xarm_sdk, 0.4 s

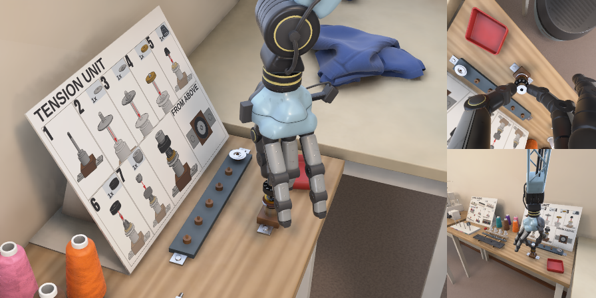R 615 -80 99, 1 0 -100, -55 84 0, 17, tips 0 -21 175, 30 105 171, 0 19 178, -30 104 172. Camera 532 808 778, 15 -80 -58, -98 -20 2
arm.set_servo_cartesian([615.0, -79.8, 98.9, -179.7, 0.3, -146.9])
arm.set_gripper_position(95)
arm.move_thumb(0.0, -20.9, 175.4)
arm.move_index(30.3, 105.0, 170.7)
arm.move_middle(0.0, 19.4, 177.8)
arm.move_ring(-30.3, 103.9, 171.7)

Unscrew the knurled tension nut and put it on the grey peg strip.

arm.set_servo_cartesian([614.5, -80.2, 98.7, -179.6, 0.0, -99.6])
arm.set_gripper_position(10)
arm.move_thumb(0.0, -18.0, 174.5)
arm.move_index(30.3, 101.1, 173.4)
arm.move_middle(0.0, 12.4, 175.7)
arm.move_ring(-30.3, 100.1, 173.3)
